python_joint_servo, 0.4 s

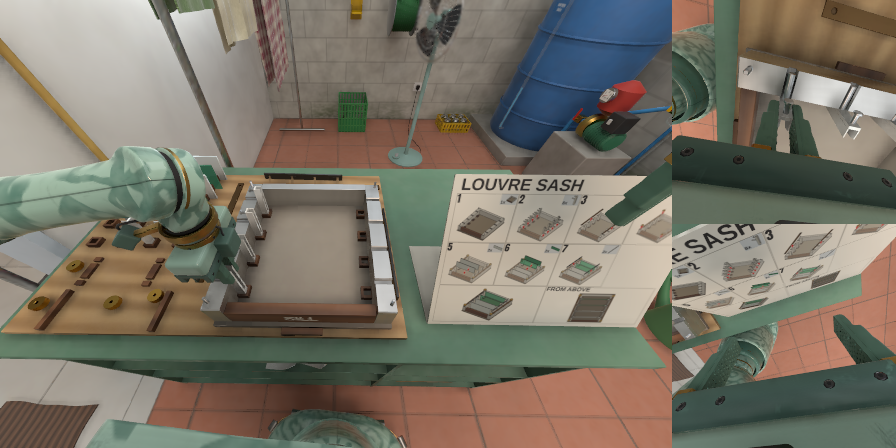R joints 158 73 -118 117 164 -134 93, 401 -364 1058, -1 -1 -100, -1 -100 1, 110. L joints 90 60 -78 138 125 -117 -149, 374 221 874, 0 -1 -100, 100 8 -1, 14. Torso joints 217. Base. Head 5 50. Camera 197 7 1246, 64 6 -77, 9 -100 0
right.servo_j([2.750, 1.272, -2.053, 2.041, 2.857, -2.332, 1.629])
right.gripper.move(0.110)
left.servo_j([1.573, 1.039, -1.359, 2.407, 2.183, -2.037, -2.598])
left.gripper.move(0.014)
torso.move(0.217)
base.move(0.000, 0.000, 0.000)
head.move(0.094, 0.871)

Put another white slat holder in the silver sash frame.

left.servo_j([1.546, 1.042, -1.360, 2.404, 2.148, -2.025, -2.613])
left.gripper.move(0.000)
